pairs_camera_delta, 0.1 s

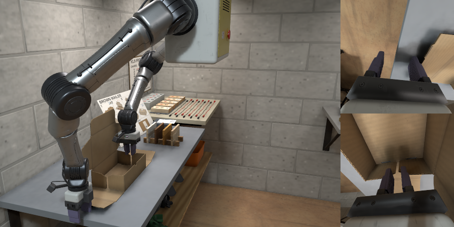R -194 186 1428, 4 97 25, -95 -4 30, 20. L -320 356 1045, 0 97 25, 29 -24 93, 60. Base. Camera 639, -1 -96 -27

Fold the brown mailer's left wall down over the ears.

R: position x=+0 y=+6 z=+1 rotation rx=+0.0 ry=-0.1 rz=+0.0 grip=+1 | L: position x=+1 y=-7 z=+7 rotation rx=+4.6 ry=+0.9 rz=-1.4 | base forward=+0 left=+0 turn_left=+0.0
